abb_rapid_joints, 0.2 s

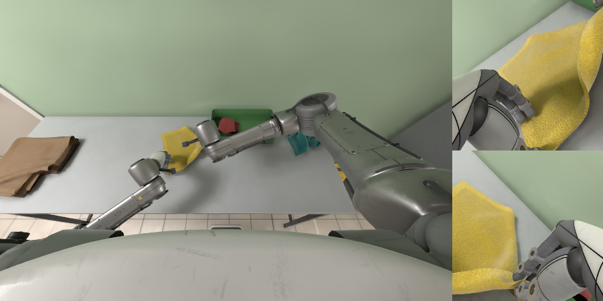R joints 70 20 -98 104 26 -73 101, 555 109 883, -1 0 -100, 96 26 -1, 0, tips 17 39 135, 27 54 136, 7 57 136, -11 51 132. L joints -3 43 -40 125 -5 -73 65, 457 286 819, 3 1 -100, -98 -18 -3, 42, tips 14 -22 134, 25 -80 136, 7 -80 135, -12 -80 131. Torso joints 808. Base. Head 0 57. Camera 124 2 1493, 54 0 -84, 0 -100 0
T_ROB_R: MoveAbsJ [69.9,20.2,-97.6,103.7,25.7,-73.1,100.8], vmax, fine, tool0;
T_ROB_R: g_MoveTo 0.1;
T_ROB_R: Set_thumb [16.6,39.2,134.8];
T_ROB_R: Set_index [27.4,53.9,135.7];
T_ROB_R: Set_middle [6.8,57.0,136.0];
T_ROB_R: Set_ring [-11.1,51.5,131.7];
T_ROB_L: MoveAbsJ [-3.3,43.2,-39.7,125.1,-5.3,-73.1,64.8], vmax, fine, tool0;
T_ROB_L: g_MoveTo 42.1;
T_ROB_L: Set_thumb [13.8,-21.7,134.2];
T_ROB_L: Set_index [24.5,-80.0,135.7];
T_ROB_L: Set_middle [6.7,-80.2,135.1];
T_ROB_L: Set_ring [-11.6,-80.4,131.4];
Set_torso [808.4];
Set_base [0.0,0.0,0.0];
Set_head [0.0,57.2];

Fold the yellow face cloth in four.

T_ROB_R: MoveAbsJ [69.9,20.2,-97.6,103.7,25.8,-73.1,100.8], vmax, fine, tool0;
T_ROB_R: g_MoveTo 0.0;
T_ROB_R: Set_thumb [19.6,62.0,125.9];
T_ROB_R: Set_index [21.4,40.8,129.9];
T_ROB_R: Set_middle [6.0,48.8,132.0];
T_ROB_L: MoveAbsJ [-3.3,43.1,-39.7,124.9,-5.4,-73.0,64.8], vmax, fine, tool0;
T_ROB_L: g_MoveTo 41.6;
T_ROB_L: Set_thumb [13.3,-21.8,134.1];
T_ROB_L: Set_index [25.5,-79.0,134.7];
T_ROB_L: Set_middle [6.7,-79.5,135.2];
Set_head [0.1,57.2];
